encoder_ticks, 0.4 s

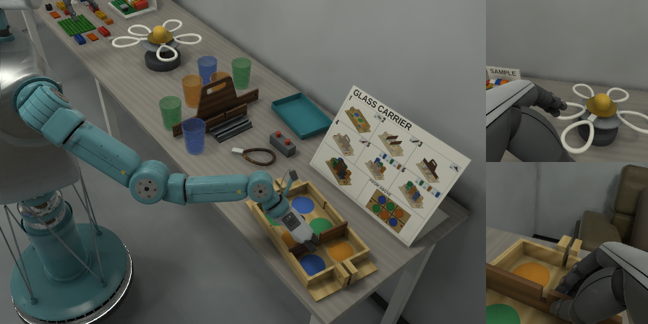R joints 44 43 15 47 -2 -56 81, 528 -749 51, 48 -8 -87, -18 -98 -1, 3, tips 15 37 124, 22 55 125, 4 56 125. L joints -29 64 60 130 79 -64 63, 428 398 274, 33 -58 -74, -87 -50 0, 96, tips 15 12 123, 21 -106 124, 4 -106 125. Torso joints 262. Base. Camera -85 -1241 1086, 43 57 -70, 80 -60 1
2546,2533,2215,2582,2023,1406,2966,3,15,37,124,22,55,125,4,56,125,1719,2778,2731,3528,2948,1323,2770,96,15,12,123,21,-106,124,4,-106,125,262,0,0,2048

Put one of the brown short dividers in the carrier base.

2546,2531,2214,2576,2021,1413,2969,0,15,37,124,22,54,125,5,55,125,1719,2778,2731,3528,2948,1323,2770,96,15,12,123,21,-106,124,4,-106,125,262,0,0,2048
